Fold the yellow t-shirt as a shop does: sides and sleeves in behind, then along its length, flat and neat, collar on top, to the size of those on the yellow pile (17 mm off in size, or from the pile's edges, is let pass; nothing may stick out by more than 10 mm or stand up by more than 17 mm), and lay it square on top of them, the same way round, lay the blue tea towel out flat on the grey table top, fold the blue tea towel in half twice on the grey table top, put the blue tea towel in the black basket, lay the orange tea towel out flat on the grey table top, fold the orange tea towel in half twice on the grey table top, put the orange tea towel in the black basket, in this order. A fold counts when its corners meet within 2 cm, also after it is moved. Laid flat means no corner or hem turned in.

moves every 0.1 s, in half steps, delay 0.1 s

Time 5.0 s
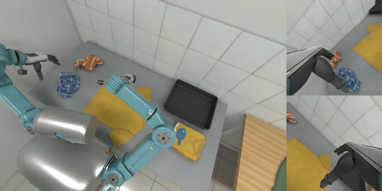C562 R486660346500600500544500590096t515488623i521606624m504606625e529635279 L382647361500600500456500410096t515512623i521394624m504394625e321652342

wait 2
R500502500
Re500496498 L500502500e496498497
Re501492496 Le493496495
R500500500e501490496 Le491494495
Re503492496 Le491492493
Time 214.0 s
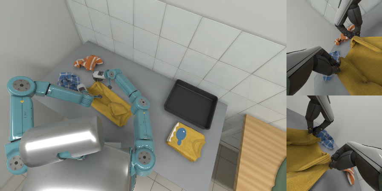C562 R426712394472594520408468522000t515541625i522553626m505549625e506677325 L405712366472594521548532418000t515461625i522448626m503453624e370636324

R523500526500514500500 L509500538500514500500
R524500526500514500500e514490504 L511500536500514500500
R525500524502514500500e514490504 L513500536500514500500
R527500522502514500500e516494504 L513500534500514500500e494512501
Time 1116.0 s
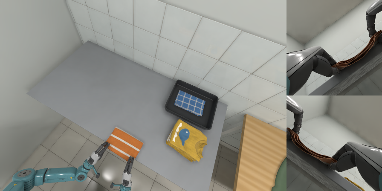C562 R495724257524521595505402520001t515536625i520552626m504551626e528710158 L457724277560521577487598484000t514464625i520449626m503449626e355718230

R502496500 L500498500
R502494500498500500500 L500494500498500502500m500509495
R500490500496500501500 L498490498495502503500e491492509
R500484500492500501500 L498484498493502505500
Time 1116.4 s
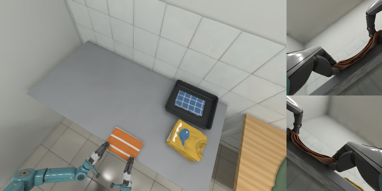C562 R495724257524521595505402520001t515536625i520552626m504551626e529710158 L457724277560521577487598483000t515465625i520449626m505449627e355718230

R500480500490500502500t502520493i500486495m501492496 L500480500491500507500i500515494
R502474502487500504500t501515495i500490496m501494497e520480499 L502474502489500508500
R503470505483500504500t500513496i500491497m501495498 L501470506486500510500
R505468509479500505500i498492497 L503468508484500512500t502476491
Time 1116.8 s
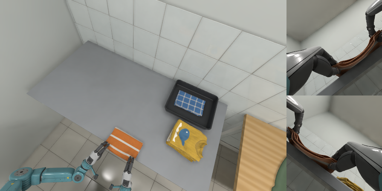C562 R496720257524529593507404528001t516536625i522552626m504551626e532707157 L457720277559530575482596477000t516465625i523451625m503449626e352716231

R506466513479500505500 L504466511484500514500
R508466515479498505500 L508466513484500514500
R510466518479500507500m500495497 L510466518482500513500
R510466518477500507500 L509466520482500513500
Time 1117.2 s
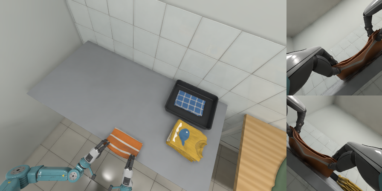C562 R497714260522544587510410542001t516536625i521552626m505551627e536702158 L458714279556544570473590466000t516465625i524451625m503450626e351713235

R509464520477500505500 L507464519482500513500
R509462520481500505500e517460523 L508464517484500514500
R509464520483500504500 L510464518486500512500
R509464520485500504500 L510464518488500510500e515464535
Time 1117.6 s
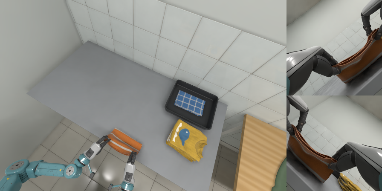C562 R499707263520558579514418556001t516536625i521553626m504551626e540695161 L460707283551558564464582455000t516465625i524451625m503450626e353707241

R509462520485500504500 L510462518489500508500e515462535
R509460520487500504500 L511462520489500508500
R511460522487500504500 L511462522489500508500
R513462524485500504500 L511462524489500508500
